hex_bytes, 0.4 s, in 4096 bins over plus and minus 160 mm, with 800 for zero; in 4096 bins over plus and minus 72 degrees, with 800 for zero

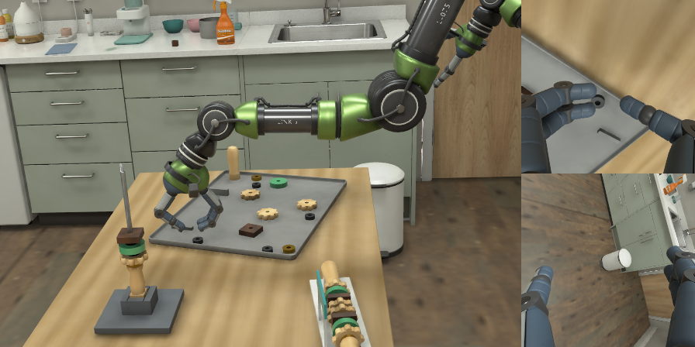R 457 434 1960, -45 54 71, 19 -72 67, 126, tips 0 -75 146, 12 74 147, -12 74 147. L -177 624 1357, 0 100 0, -98 0 -19, 24, tips 0 21 129, 12 -20 131, -12 -20 130. Base. Camera 675, -2 35 94, 100 6 0

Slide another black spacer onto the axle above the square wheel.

7FC8028048008008000008008008008008008008008008006F57AA87C800800800CF1800800800800800800800800800800800800
